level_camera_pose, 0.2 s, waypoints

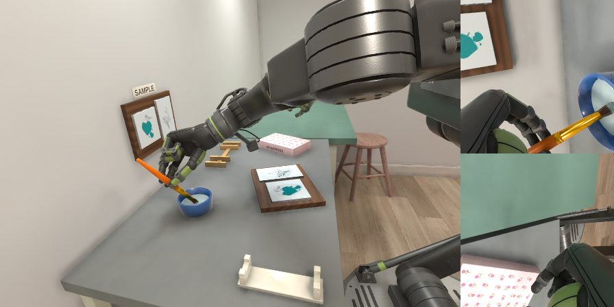R 207 222 889, -59 59 -56, 72 70 -3, 8, tips 15 30 125, 16 63 125, 7 44 75, -10 40 66, -22 39 59. L -156 240 475, -53 57 -63, 76 0 -64, 8, tips 16 -34 124, 25 -56 125, 6 -58 125, -10 -43 56, -22 -42 51. Base. Camera 341, -4 38 93, 99 11 0
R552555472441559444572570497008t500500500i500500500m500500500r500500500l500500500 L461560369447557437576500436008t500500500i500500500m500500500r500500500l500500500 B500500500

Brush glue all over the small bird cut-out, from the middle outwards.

L461560368447557437576500436000t503483494i497509496m499507496
